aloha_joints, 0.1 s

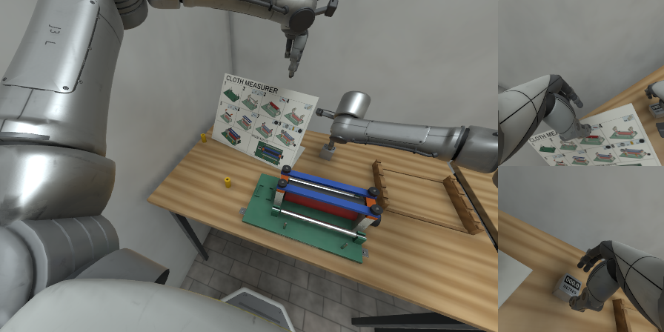R joints 84 39 -89 89 52 -70 92, 779 -99 86, 0 0 -100, 97 -23 0, 62, tips 12 12 134, 25 90 135, 7 90 135, -11 43 71. L joints 116 50 -100 90 86 -62 69, 765 108 341, 0 0 -100, -100 -1 0, 24, tips 14 -23 134, 16 -79 136, 7 -47 80, -11 -43 71. Torso joints 695. Base. Camera 132 28 543, 63 24 -73, 35 -94 0
[2.022, 0.865, -1.739, 1.578, 1.504, -1.087, 1.201, 0.23, 0.014, -0.023, 0.134, 0.016, -0.079, 0.136, 0.007, -0.047, 0.080, -0.011, -0.043, 0.071, 1.464, 0.688, -1.549, 1.559, 0.908, -1.226, 1.610, 0.60, 0.012, 0.012, 0.134, 0.025, 0.090, 0.135, 0.007, 0.090, 0.135, -0.011, 0.043, 0.071, 0.695, 0.000, 0.000, 0.000]

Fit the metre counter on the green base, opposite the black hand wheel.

[2.022, 0.865, -1.739, 1.579, 1.503, -1.087, 1.201, 0.23, 0.014, -0.022, 0.134, 0.016, -0.079, 0.135, 0.007, -0.047, 0.079, -0.011, -0.043, 0.071, 1.443, 0.671, -1.581, 1.541, 0.880, -1.191, 1.633, 0.60, 0.012, 0.012, 0.134, 0.025, 0.090, 0.135, 0.007, 0.091, 0.135, -0.011, 0.044, 0.071, 0.695, 0.000, 0.000, 0.000]
